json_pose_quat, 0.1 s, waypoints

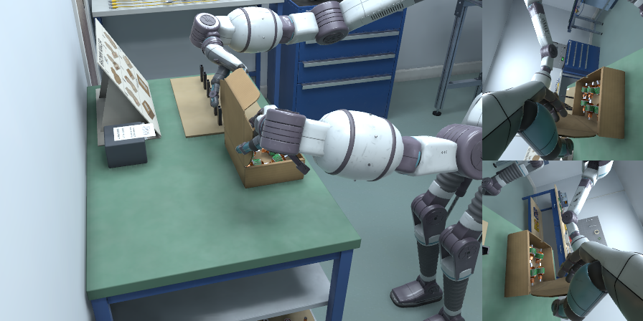R 818 -137 1029, 37 63 -68, -70 68 24, 47, tips 21 24 153, 34 91 155, 9 91 155. L 816 88 1030, 44 -59 -67, 62 75 -25, 46, tips 21 -25 153, 34 -92 155, 9 -92 154. Base. Camera 1107 1102 1656, -22 -81 -55, -96 26 0
{"right": {"position": [0.818, -0.137, 1.029], "rotation": [0.307, -0.313, 0.863, 0.252], "gripper": 0.047, "thumb": [0.021, 0.024, 0.153], "index": [0.034, 0.091, 0.155], "middle": [0.009, 0.091, 0.155]}, "left": {"position": [0.816, 0.088, 1.030], "rotation": [0.325, 0.264, 0.876, -0.240], "gripper": 0.046, "thumb": [0.021, -0.025, 0.153], "index": [0.034, -0.092, 0.155], "middle": [0.009, -0.092, 0.154]}, "base": [0.000, 0.000, 0.000]}

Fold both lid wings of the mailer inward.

{"right": {"position": [0.812, -0.133, 1.029], "rotation": [0.329, -0.245, 0.881, 0.234], "gripper": 0.042, "thumb": [0.021, 0.027, 0.153], "middle": [0.009, 0.090, 0.155]}, "left": {"position": [0.812, 0.084, 1.028], "rotation": [0.338, 0.216, 0.889, -0.221], "gripper": 0.042, "thumb": [0.021, -0.029, 0.153], "index": [0.034, -0.090, 0.154], "middle": [0.009, -0.090, 0.154]}}
